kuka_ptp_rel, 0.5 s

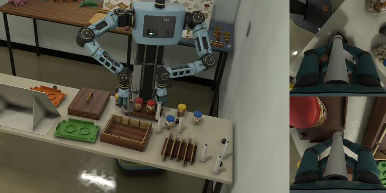R joints 75 55 -117 113 64 -58 86, 366 -218 63, 1 2 -100, 95 -31 0, 17, tips 19 -17 130, 19 17 130, -19 11 129, -19 -11 129. L joints 43 18 -82 97 -135 88 103, 351 3 63, 0 0 -100, 90 45 0, 16, tips 18 16 130, 19 -16 131, -19 -7 127, -19 6 127. Torso joints 800. Base. Camera 1971 -401 1247, -81 16 -56, 13 99 9

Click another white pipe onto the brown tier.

R: PTP_REL {A1 -2.49, A2 -2.00, A3 -0.22, A4 -3.56, A5 -1.00, A6 2.22, A7 -0.21}
R: GRIP(2.4)
R: SET_ring({ring_x 0.0, ring_y 0.9, ring_z 0.3})
L: PTP_REL {A1 -1.08, A2 -0.96, A3 -0.97, A4 -3.59, A5 -1.11, A6 -2.77, A7 -1.11}
L: GRIP(1.0)
